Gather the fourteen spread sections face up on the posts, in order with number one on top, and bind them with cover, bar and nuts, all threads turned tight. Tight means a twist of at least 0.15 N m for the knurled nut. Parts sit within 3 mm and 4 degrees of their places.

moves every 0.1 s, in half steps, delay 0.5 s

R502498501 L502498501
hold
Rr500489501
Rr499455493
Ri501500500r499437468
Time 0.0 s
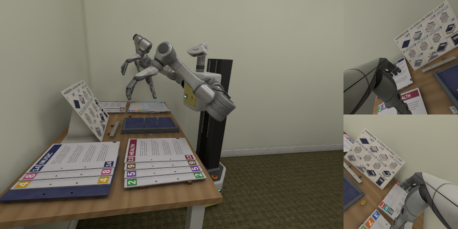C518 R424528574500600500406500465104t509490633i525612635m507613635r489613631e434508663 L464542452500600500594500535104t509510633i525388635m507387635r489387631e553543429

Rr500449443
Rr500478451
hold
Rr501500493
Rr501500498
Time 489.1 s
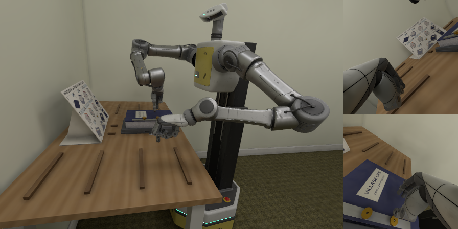C518 R474570504500600499502501600038t514524634i526578636m507578635r489544571e444486543 L489577407462593502592538495000t522453587i519448634m506453580r489457572e618537393

R448484583
R459486569
R471488551
R485492526
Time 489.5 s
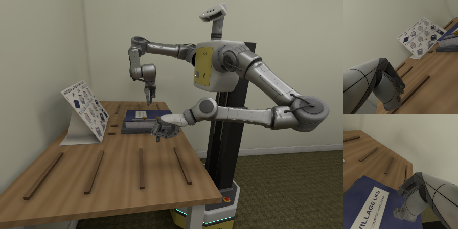C518 R463567520500600499502501600038t514524634i526578636m507578635r489544571e439480564 L488576407462593502592538495000t522453587i519448634m506453580r489457572e618537393

R495498509
hold
hold
hold
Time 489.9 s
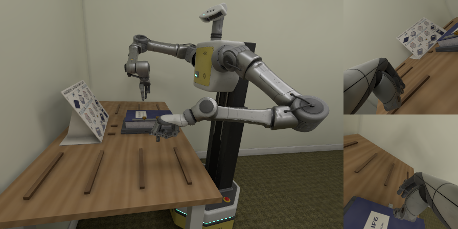C518 R451563539500600499502501600038t514524634i526578636m507578635r489544571e439474583 L488576407462593502592538495000t522453587i519448634m506453580r489457572e618537393

hold
hold
hold
hold
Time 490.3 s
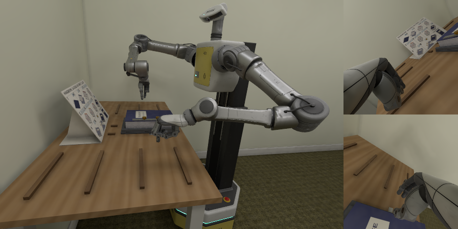C518 R449563540500600500502500600038t514524634i526578636m507578635r489544571e439473586 L489577407462593502592538495000t522453587i519448634m506453580r489457572e618537393

hold
R500498503
hold
hold
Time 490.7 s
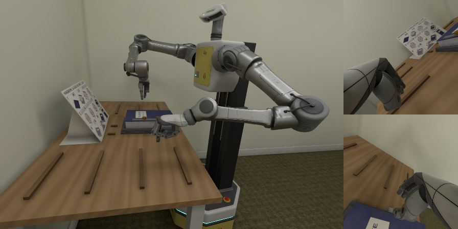C518 R449563541500600500502500600038t514524634i526578636m507578635r489544571e439473586 L488577407462593502592538495000t522453587i519448634m506453580r489457572e618537393

hold
hold
hold
hold
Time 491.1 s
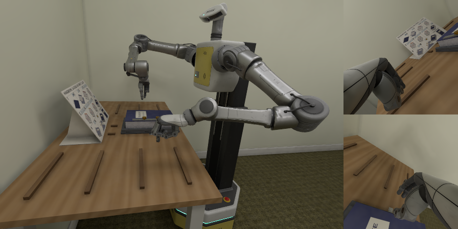C518 R449563541500600500502500600038t514524634i526578636m507578635r489544571e439473586 L488577407462593502592538495000t522453587i519448634m506453580r489457572e618537393

done
